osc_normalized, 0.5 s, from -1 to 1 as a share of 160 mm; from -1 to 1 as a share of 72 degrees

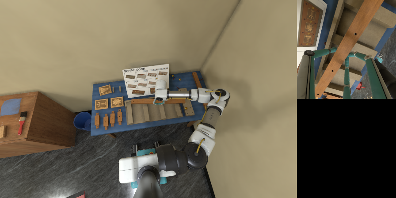R 489 -163 99, 0 -1 -100, -99 12 0, 23, tips 0 -42 199, 3 5 199, -5 5 199. Base. Camera 42 -17 1155, 43 -5 -90, -13 -99 0

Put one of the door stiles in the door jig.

[0.068, 0.199, -0.063, -0.007, 0.000, 0.058, 0.64, 0.000, 0.000, 0.000, 0.000, 0.000, 0.000, 0.000, 0.000, 0.000, 0.000, 0.000, 0.000]
